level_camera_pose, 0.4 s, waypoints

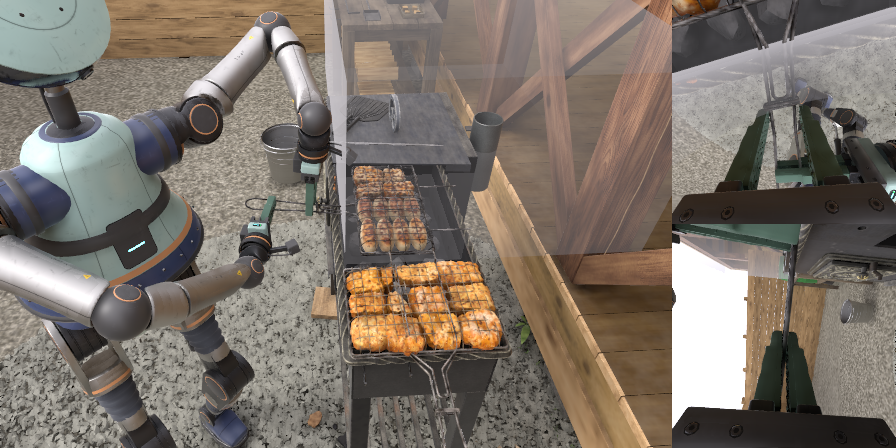R -157 751 941, 12 0 99, 0 100 0, 4. L -62 741 921, -7 100 2, -11 1 -99, 34. Camera 1744, 0 66 75, 100 0 0
R461688485512500599500600500004 L484685480493600502489501401034

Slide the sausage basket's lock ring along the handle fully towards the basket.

R460688485512500599500600500000 L493685479494600502488502401034
